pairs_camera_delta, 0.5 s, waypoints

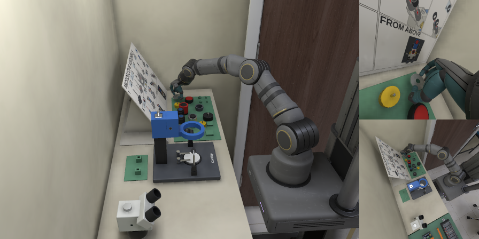R -14 -107 1490, 2 82 57, -54 -47 70, 19, tips 14 17 91, 14 60 91, 5 37 56. Base. Camera 1597, -2 -82 -57

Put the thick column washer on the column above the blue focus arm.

position x=-16 y=-16 z=-154 rotation rx=-0.1 ry=+0.1 rz=-0.1 grip=-15 thumb thumb_x=+0 thumb_y=+7 thumb_z=-2 index index_x=+2 index_y=-9 index_z=-3 middle middle_x=+0 middle_y=+1 middle_z=-3
